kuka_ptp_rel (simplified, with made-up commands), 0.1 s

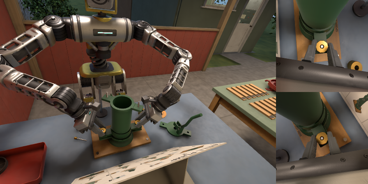R joints 63 47 -82 103 82 -49 -21, 460 -92 82, 18 54 -82, 95 -32 0, 27. L joints 70 36 -86 81 108 -65 -71, 463 76 82, -16 -55 -82, -96 29 0, 27. Torso joints 399. Base. Camera 846 -137 570, -73 36 -58, 37 92 11

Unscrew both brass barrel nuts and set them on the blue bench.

R: PTP_REL {A1 0.50, A2 -1.93, A3 0.71, A4 -4.38, A5 5.67, A6 -4.45, A7 -11.55}
R: GRIP(0.0)
L: PTP_REL {A1 1.08, A2 2.25, A3 -2.46, A4 4.61, A5 -3.95, A6 5.68, A7 11.05}
L: GRIP(0.0)
